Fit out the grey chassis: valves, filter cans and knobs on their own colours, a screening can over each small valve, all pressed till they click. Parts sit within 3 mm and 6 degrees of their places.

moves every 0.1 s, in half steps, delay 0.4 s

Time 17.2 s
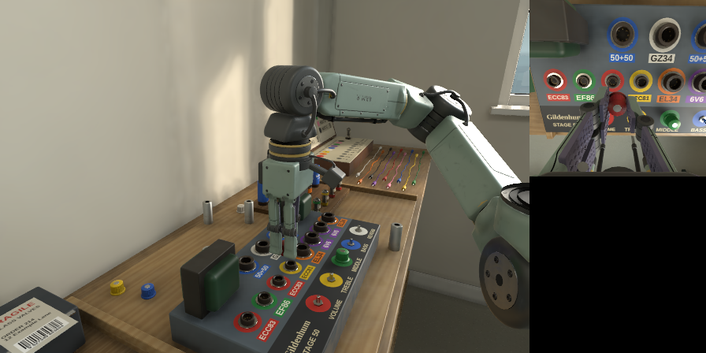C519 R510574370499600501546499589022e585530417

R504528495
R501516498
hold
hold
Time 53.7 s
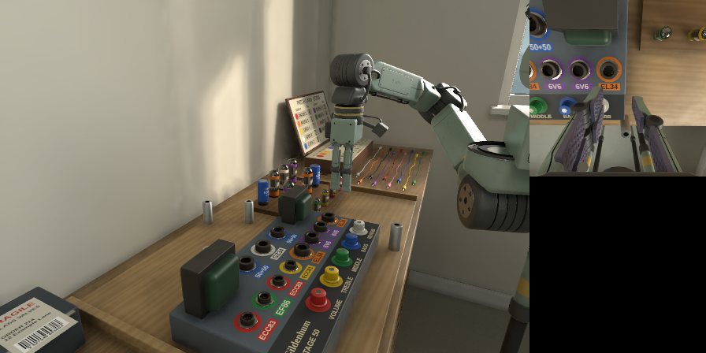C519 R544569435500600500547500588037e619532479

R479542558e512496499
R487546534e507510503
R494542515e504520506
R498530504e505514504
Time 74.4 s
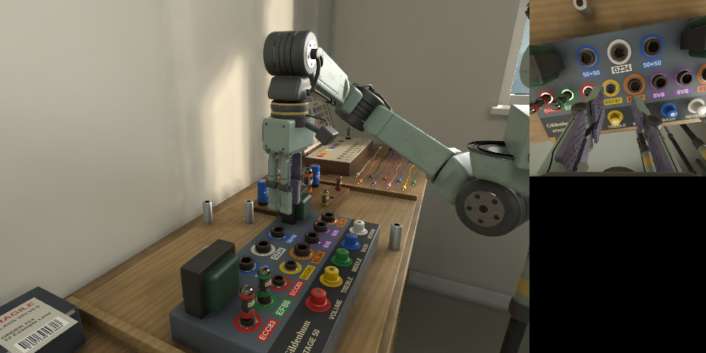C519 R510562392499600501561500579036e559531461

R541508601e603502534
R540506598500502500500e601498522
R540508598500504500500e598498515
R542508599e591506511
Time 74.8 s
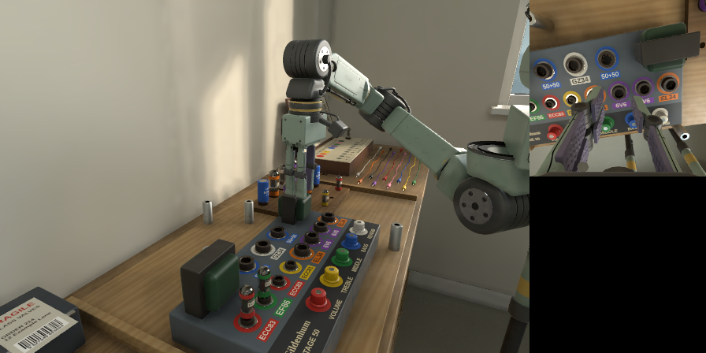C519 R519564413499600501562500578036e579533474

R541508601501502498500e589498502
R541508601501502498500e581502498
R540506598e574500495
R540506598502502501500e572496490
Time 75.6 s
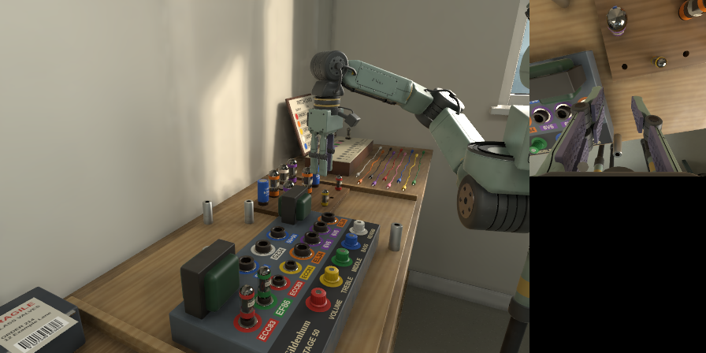C519 R538567458500600500565500576036e621535480

R540508598e529516498
R539512596500502500500e522520501
R537520595500502500500
R535528585
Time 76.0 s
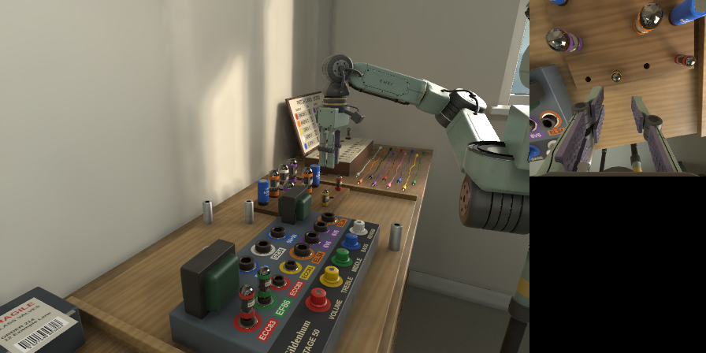C519 R547569479500600500566500575036e633535477

R524540561503502499500
R512548533
R504542515
R501528503
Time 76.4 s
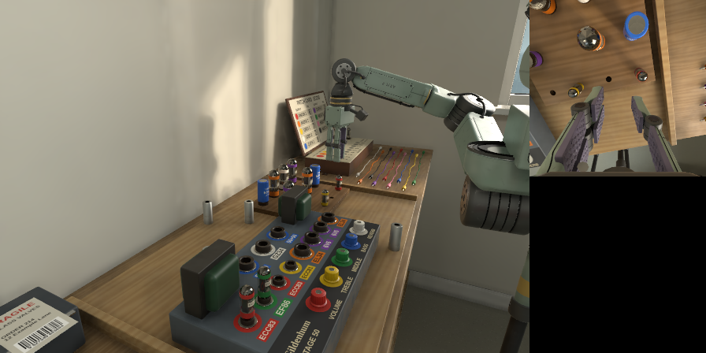C519 R556571501500600499568501573036e638539477

R499514497
hold
hold
hold
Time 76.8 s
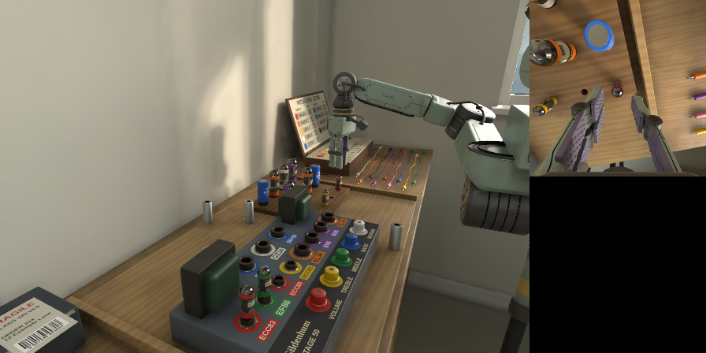C519 R560581510500600500568500573036e641545478

R500520500e507490494
R501542498e515490491
R501548498e513500495
R501546498
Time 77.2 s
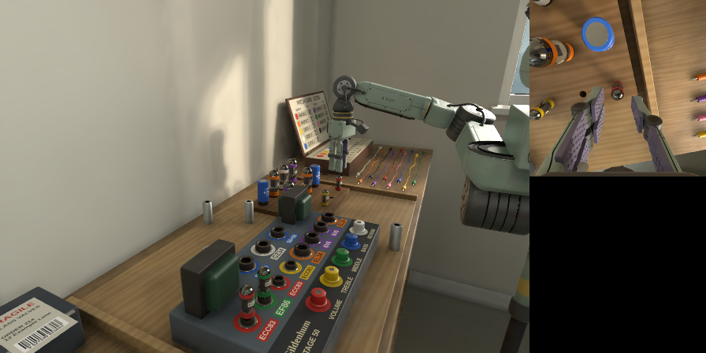C519 R560582510500600500568500573036e641545478

R500534500
R500518500
R500506500
hold
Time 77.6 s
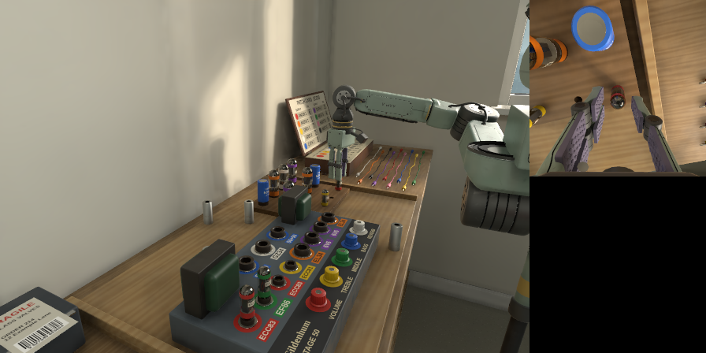C519 R560591510500600500568499573036e643544477

hold
R500500500500500500464
hold
hold
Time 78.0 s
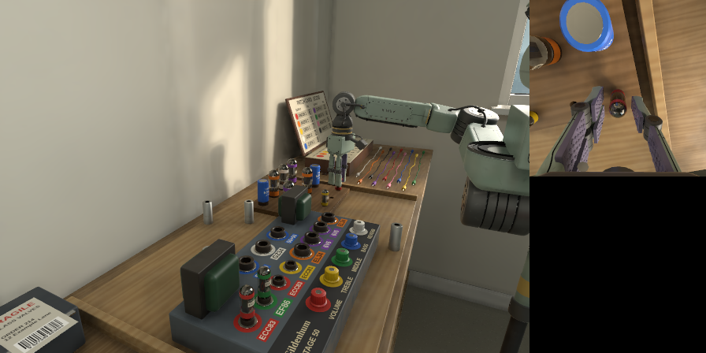C519 R560594510500600500568500573036e644547478

hold
hold
hold
hold
hold
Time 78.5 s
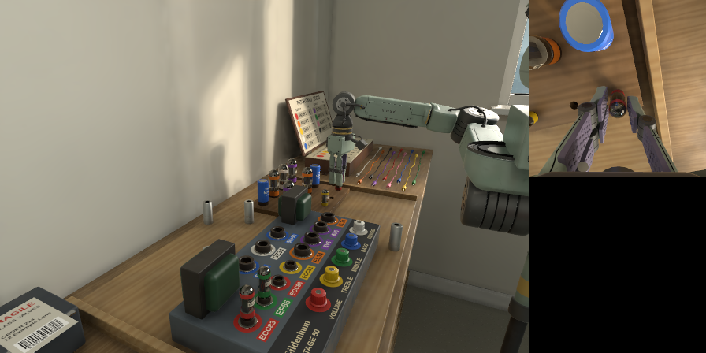C519 R560595510500600500568500573021e644547478

R500492500
R500476500
R498452495
R494430484
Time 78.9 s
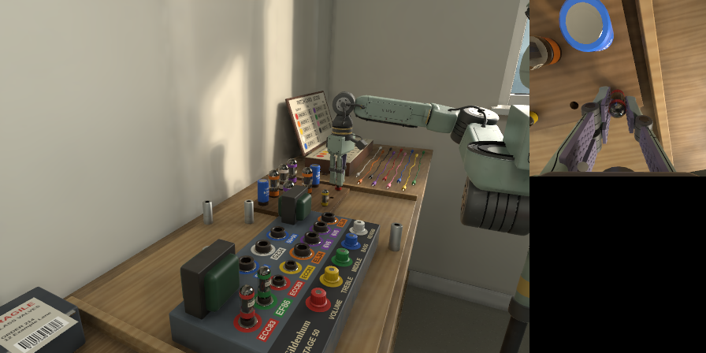C519 R560595510500600500568500573019e644547478

R487420466
R478422445
R471438426
R464452412
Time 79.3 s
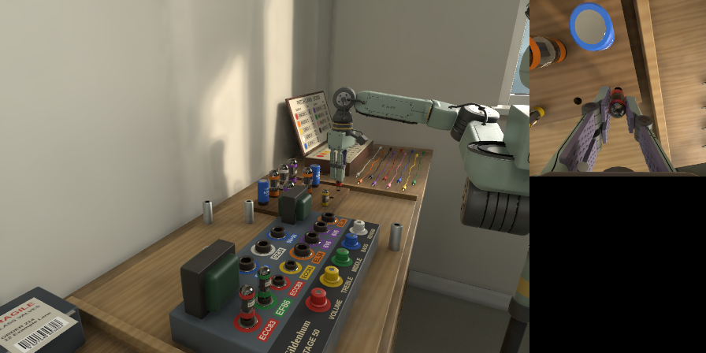C519 R560589509500600500568500573019e643544477

R462468407
R460478402
R460484402e465490506
R460486402e458498510
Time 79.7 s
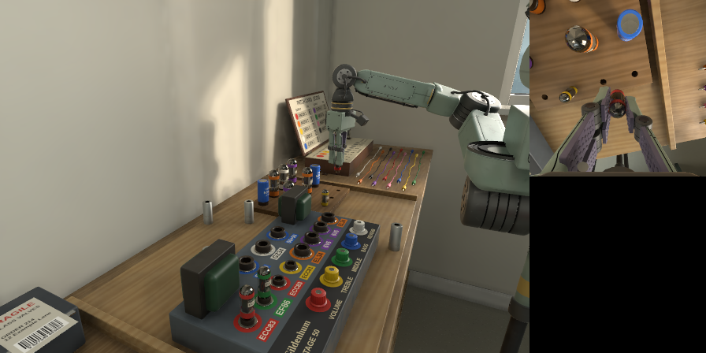C519 R555573498500600501568499573019e640535475

R459488399497500501500
R460488402
R459488399
R459488399e437480499
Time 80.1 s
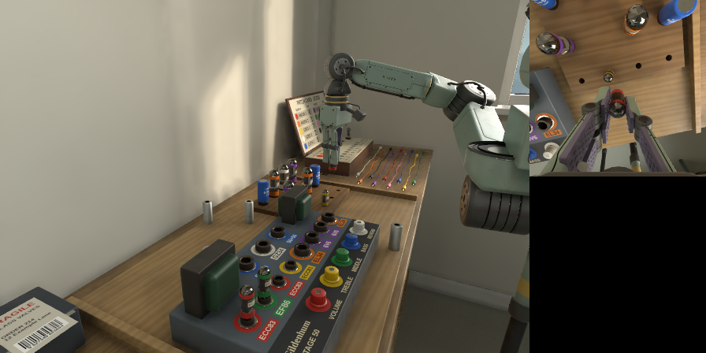C519 R547567477500600501568499573019e634530475

R462488403e429492504
R460488402e417500505
R459488404e414498497
R460490402e406500491
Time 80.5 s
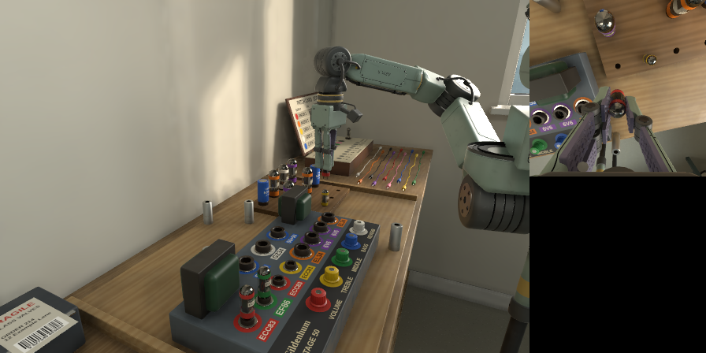C519 R538564455500600501568499573019e623526475

R461488400e404498484
R460488402e409488473
R459488399e403496468
R461488400e403498462
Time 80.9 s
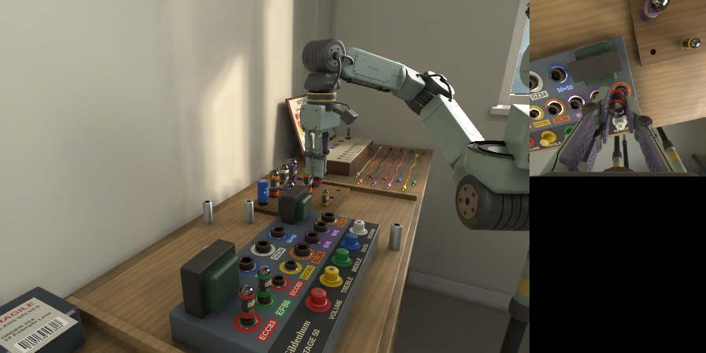C519 R529561433500600501568499573019e605524475

R460490402e401506457
R459492404e409500449
R460502402e409504443
R460514402e413512440
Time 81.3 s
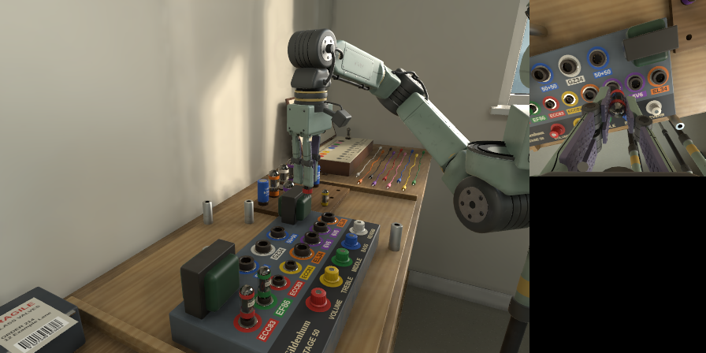C519 R520559411500600501569499573019e584523470

R464532412e429516447
R470554428
R480566450
R489568476
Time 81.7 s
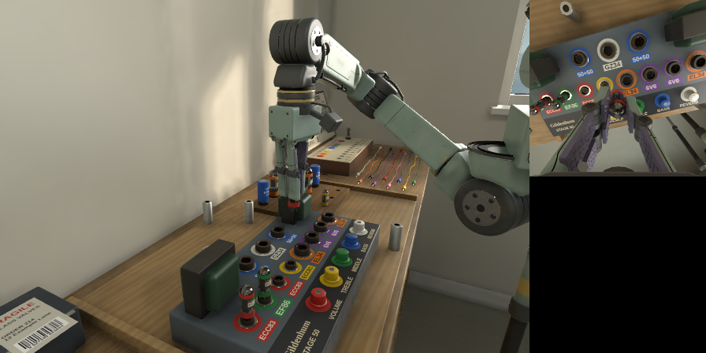C519 R511557389500600501569499573019e562523458

R495558491
R500542500
R500524500
hold
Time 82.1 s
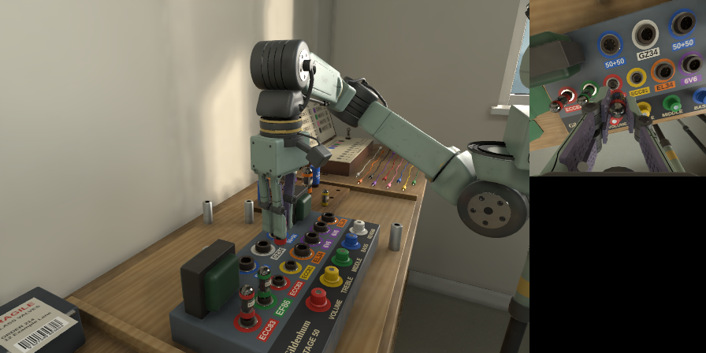C519 R505568373500600501568499573019e549526448

hold
hold
R502504501
R502510501
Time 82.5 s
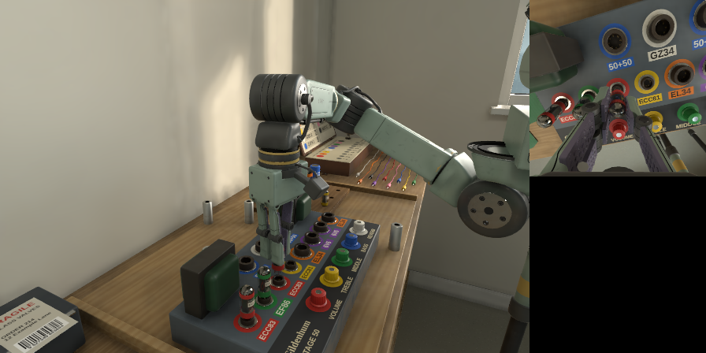C519 R504577371500600500568500573019e548530450

R500516500
R500518500
R500516500
R500516500
R500522500
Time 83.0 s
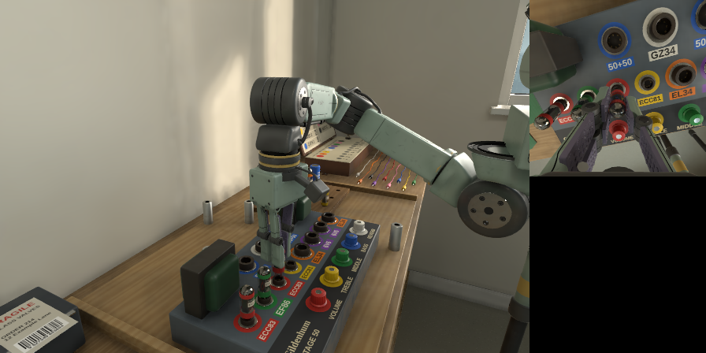C519 R504578372500600500568500573019e548531450

R500528500
R499528502
hold
hold
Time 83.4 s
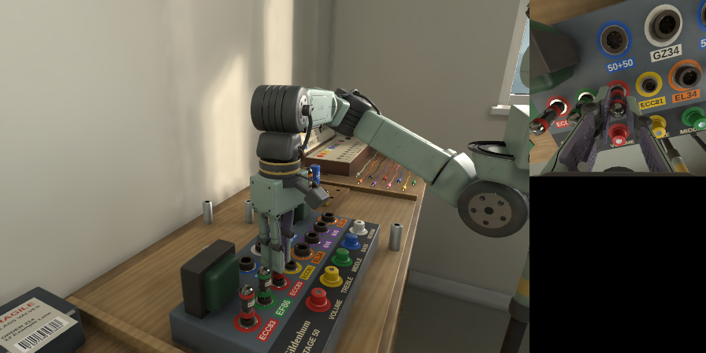C519 R504581371499600500569500573019e547532450

R499514502
R499502502
R499498502
R500498500500500500510
hold
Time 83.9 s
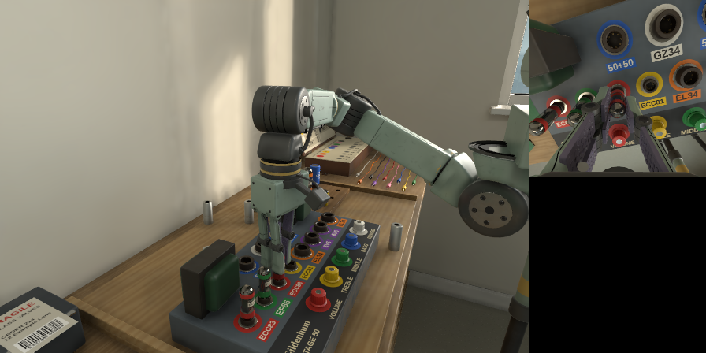C519 R504581371499600500569501573019e547532450

hold
hold
R500498500
R500484500
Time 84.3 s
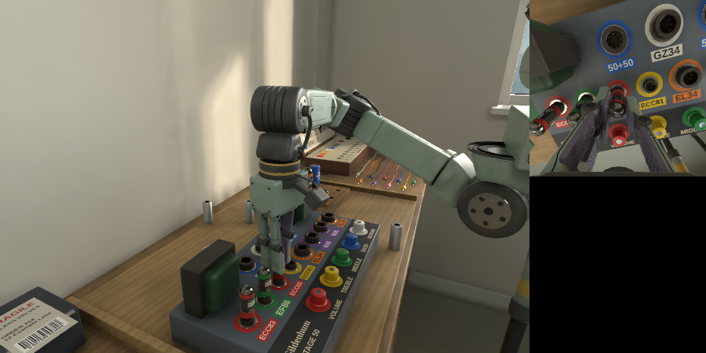C519 R504581371500600500569500573020e547532450

R500468500
R501444503
R503426508500500500507
R508430526500498500500
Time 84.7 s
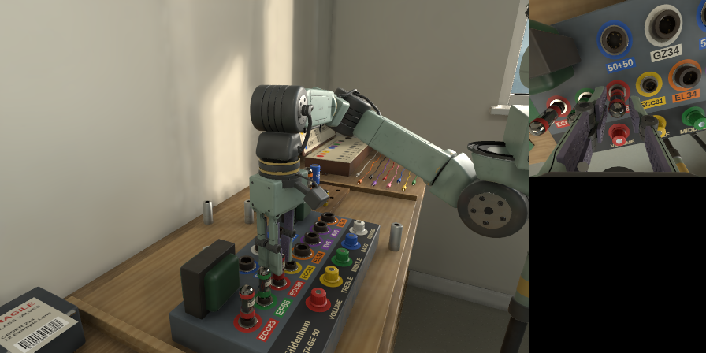C519 R504581371500600500569500573029e547532450

R516446548501496498500
R524470574501494498500
R532488591500494500500
R536500598500494500500e566522568
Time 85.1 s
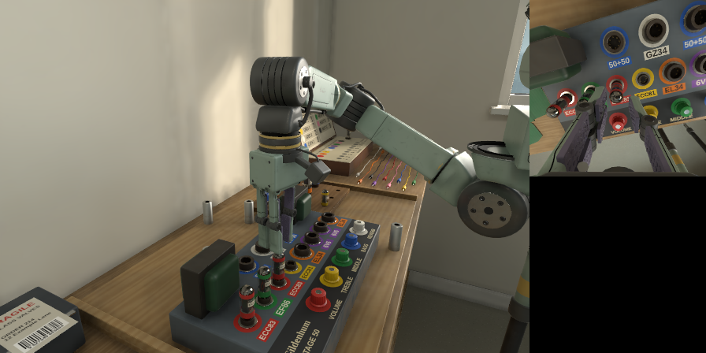C519 R505569372500600500569500573030e549527449

R537508601501494498500e570526565
R536512598501492498500
R535514600501492498500e581520555
R534514602500494500500e593508547
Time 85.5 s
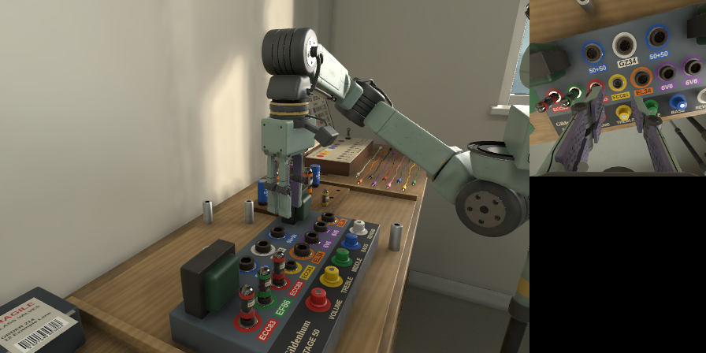C519 R510561387500600500565500576036e559528458

R536512598502494501500e598500536
R537512601503492499500e596502529
R536510598501492498500e593500521
R535512600501494498500e591502516
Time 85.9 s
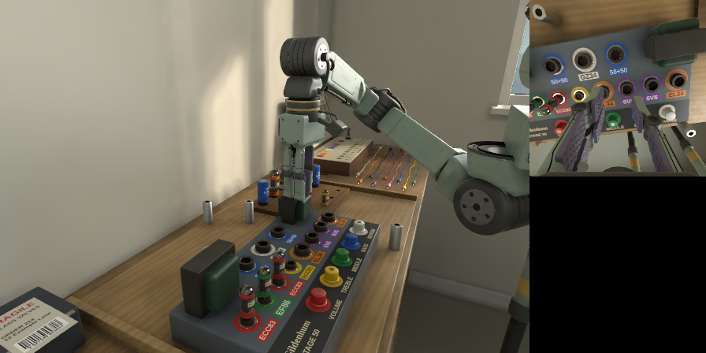C519 R518563409500600499561501579036e575533472

R536512598503494499500e581512514
R535512600502494501500e583506506
R535512600500492500500e579502499
R536512598501492498500e573494493
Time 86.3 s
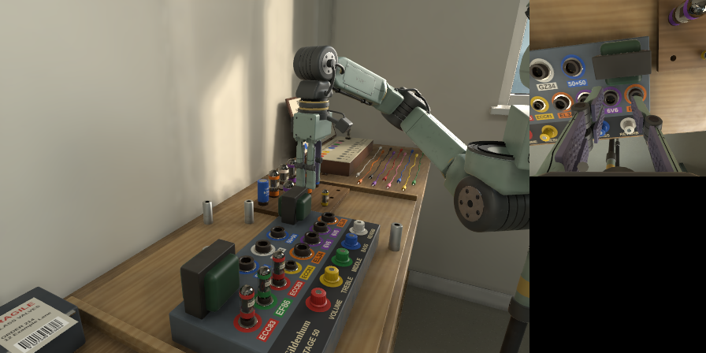C519 R526566431500600500557501582036e597534479

R534514598503494499500e563502495
R532522592502494501500e549522502
R529532583500494500500e546516498
R521542557e536500492
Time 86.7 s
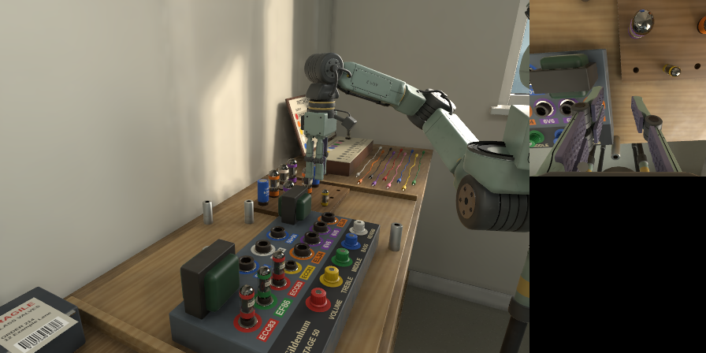C519 R534568453500600500552501585036e615536481

R512548533503498499500e526506496
R504540515e512514503
R500528504
R500514500
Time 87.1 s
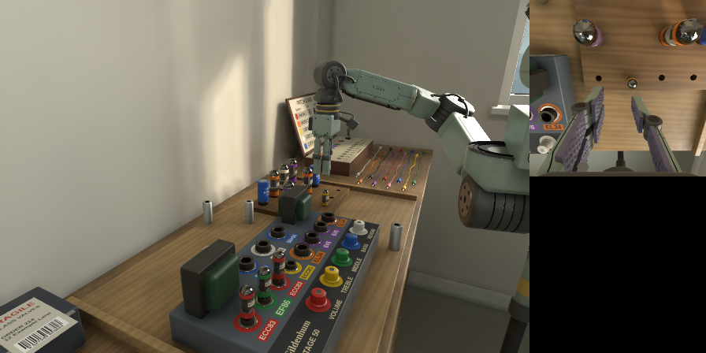C519 R541573474500600499548501588036e628538480

R499504497
hold
hold
R501522498
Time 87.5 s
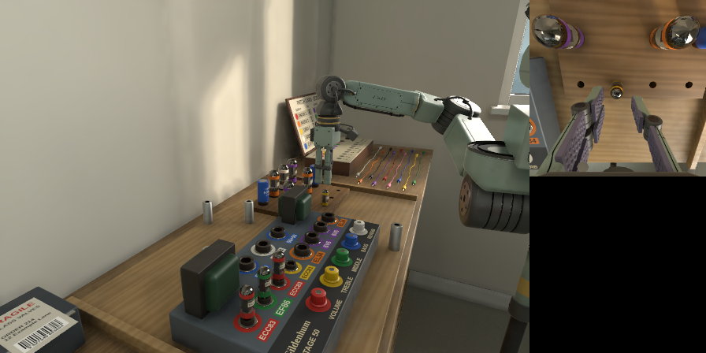C519 R543582478500600500547500588036e631540480

R501542498
R500550500
R500546500
R501534498
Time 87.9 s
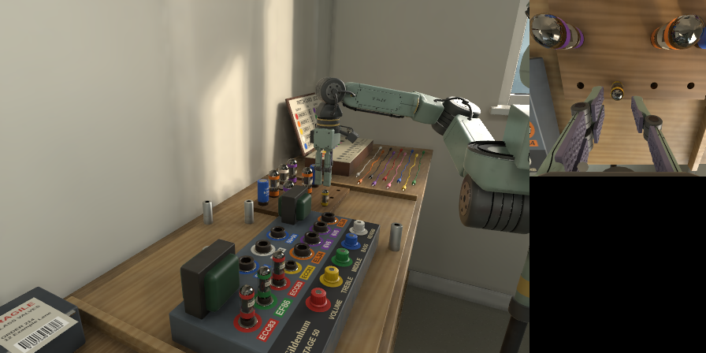C519 R543582478500600500547500588036e631541480

R500518500
hold
R500502500
R500500500500500500464
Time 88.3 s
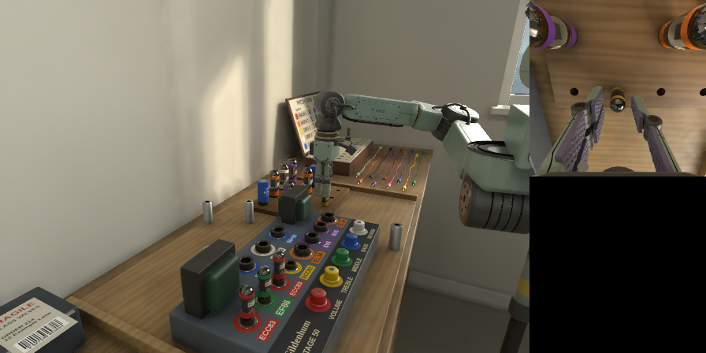C519 R543592478501600500547499588036e632546481

hold
hold
hold
hold
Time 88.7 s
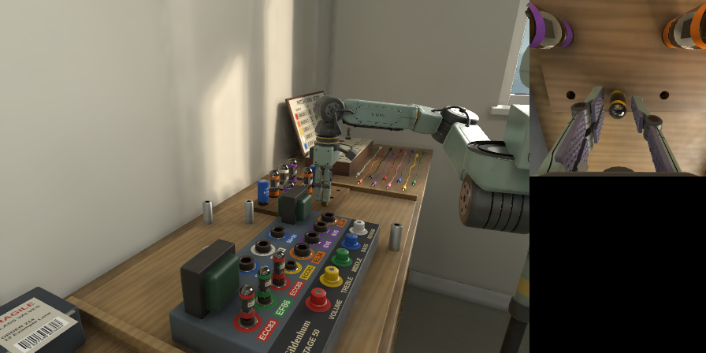C519 R543595478500600500547500588036e632547481

hold
hold
hold
R500498500
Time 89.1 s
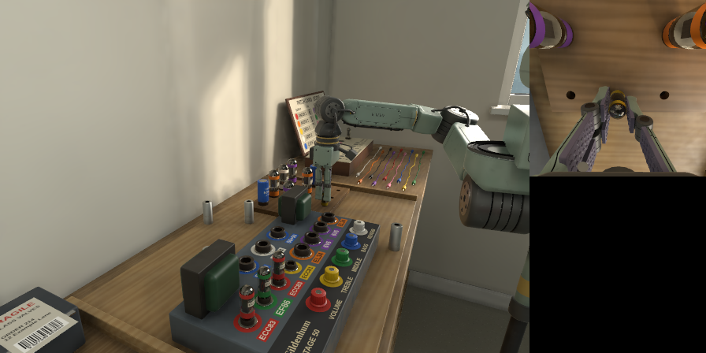C519 R543595478500600500547500588020e632547481

R500484500
R500464500
R501438498
R499414493
